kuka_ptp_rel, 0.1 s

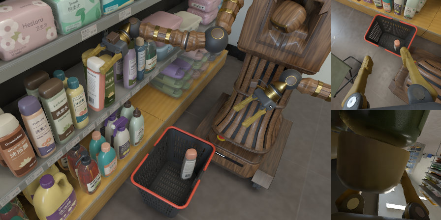R joints 58 -11 -103 87 16 72 97, 635 -476 698, 97 0 -26, -1 100 -3, 56. L joints 42 31 95 118 18 62 43, 362 -12 522, 42 -46 -79, -74 -67 -1, 71. Torso joints 152. Camera 1132 50 1182, -65 -33 -69, -52 85 9

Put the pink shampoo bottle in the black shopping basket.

R: PTP_REL {A1 -0.21, A2 -0.89, A3 -0.32, A4 0.55, A5 -0.38, A6 1.29, A7 -0.06}
R: GRIP(45.9)
